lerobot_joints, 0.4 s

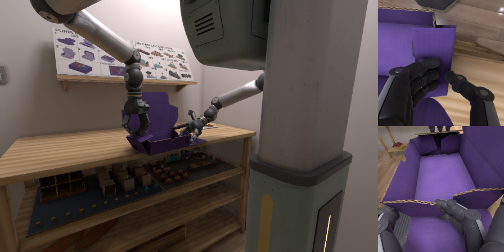R joints 41 43 -68 75 -49 33 106, 490 -94 831, -5 89 -45, 100 6 2, 60, tips 0 -82 140, 23 103 128, 0 -4 137, -23 -2 138. L joints 88 30 -110 102 -69 -6 77, 483 137 885, 1 -1 -100, -10 99 -1, 10, tips 0 16 143, 23 -12 143, 0 -12 144, -23 -12 144. Torso joints 797. Base. Camera -278 398 1059, 80 -57 -18, -58 -82 1
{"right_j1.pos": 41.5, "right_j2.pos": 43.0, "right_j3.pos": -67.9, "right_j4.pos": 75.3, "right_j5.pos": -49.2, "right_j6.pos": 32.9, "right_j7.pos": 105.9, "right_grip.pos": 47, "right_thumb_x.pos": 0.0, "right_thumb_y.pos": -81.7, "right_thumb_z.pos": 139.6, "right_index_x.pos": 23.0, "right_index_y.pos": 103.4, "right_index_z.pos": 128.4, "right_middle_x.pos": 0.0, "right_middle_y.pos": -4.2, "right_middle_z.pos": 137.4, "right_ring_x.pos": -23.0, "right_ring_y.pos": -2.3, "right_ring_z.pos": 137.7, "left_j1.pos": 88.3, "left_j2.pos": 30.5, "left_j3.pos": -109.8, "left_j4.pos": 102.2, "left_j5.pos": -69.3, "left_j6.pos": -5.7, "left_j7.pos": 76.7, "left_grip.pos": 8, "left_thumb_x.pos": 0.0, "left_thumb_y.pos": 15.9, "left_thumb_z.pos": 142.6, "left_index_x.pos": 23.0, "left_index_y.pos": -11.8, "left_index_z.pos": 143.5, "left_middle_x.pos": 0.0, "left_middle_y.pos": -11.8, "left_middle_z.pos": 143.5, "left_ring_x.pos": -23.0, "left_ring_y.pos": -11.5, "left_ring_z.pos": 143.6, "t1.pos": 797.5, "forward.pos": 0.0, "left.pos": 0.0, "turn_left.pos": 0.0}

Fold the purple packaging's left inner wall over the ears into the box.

{"right_j1.pos": 41.2, "right_j2.pos": 42.1, "right_j3.pos": -68.4, "right_j4.pos": 73.8, "right_j5.pos": -49.0, "right_j6.pos": 32.7, "right_j7.pos": 105.7, "right_grip.pos": 23, "right_thumb_x.pos": 0.0, "right_thumb_y.pos": -45.7, "right_thumb_z.pos": 145.9, "right_index_x.pos": 23.0, "right_index_y.pos": 101.6, "right_index_z.pos": 129.7, "right_middle_x.pos": 0.0, "right_middle_y.pos": -3.7, "right_middle_z.pos": 137.7, "right_ring_x.pos": -23.0, "right_ring_y.pos": -5.5, "right_ring_z.pos": 137.9, "left_j1.pos": 87.3, "left_j2.pos": 29.4, "left_j3.pos": -110.5, "left_j4.pos": 100.6, "left_j5.pos": -68.9, "left_j6.pos": -5.8, "left_j7.pos": 76.3, "left_grip.pos": 17, "left_thumb_x.pos": 0.0, "left_thumb_y.pos": 16.0, "left_thumb_z.pos": 142.7, "left_index_x.pos": 23.0, "left_index_y.pos": -23.2, "left_index_z.pos": 147.8, "left_middle_x.pos": 0.0, "left_middle_y.pos": -23.1, "left_middle_z.pos": 148.1, "left_ring_x.pos": -23.0, "left_ring_y.pos": -22.4, "left_ring_z.pos": 147.8, "t1.pos": 795.7, "forward.pos": 0.1, "left.pos": 0.1, "turn_left.pos": 0.0}
